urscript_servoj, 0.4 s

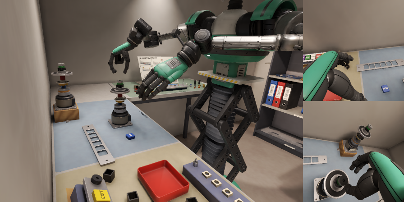R joints 72 41 -71 105 40 -102 91, 524 -168 272, 0 1 -100, 80 -60 -1, 36, tips 15 22 124, 23 73 125, 6 73 125, -10 41 66, -21 39 60. L joints 69 62 -78 119 -137 54 -87, 506 135 252, 13 -46 -88, -97 -26 0, 96, tips 15 12 123, 21 -106 124, 4 -106 125, -13 -107 122, -28 -104 102. Torso joints 349. Base. Camera 798 660 408, -46 -83 -31, -88 47 5
servoj([1.2637, 0.7094, -1.2418, 1.8375, 0.6968, -1.7766, 1.5848]) # right
rq_move(160) # right
set_thumb([0.015, 0.022, 0.124]) # right
set_index([0.023, 0.073, 0.125]) # right
set_middle([0.006, 0.073, 0.125]) # right
set_ring([-0.010, 0.041, 0.066]) # right
set_little([-0.021, 0.039, 0.060]) # right
servoj([1.2043, 1.0887, -1.3610, 2.0837, -2.3884, 0.9457, -1.5233]) # left
rq_move(0) # left
set_thumb([0.015, 0.012, 0.123]) # left
set_index([0.021, -0.106, 0.124]) # left
set_middle([0.004, -0.106, 0.125]) # left
set_ring([-0.013, -0.107, 0.122]) # left
set_little([-0.028, -0.104, 0.102]) # left
set_torso([0.349])
set_base([0.000, 0.000, 0.0000])

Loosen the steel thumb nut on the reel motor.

servoj([1.4561, 0.4485, -1.5156, 1.4306, 1.0087, -2.0282, 2.3567]) # right
rq_move(154) # right
set_thumb([0.015, 0.020, 0.124]) # right
servoj([1.2046, 1.0895, -1.3608, 2.0843, -2.3874, 0.9450, -1.5236]) # left
set_base([0.000, 0.000, -0.0001])
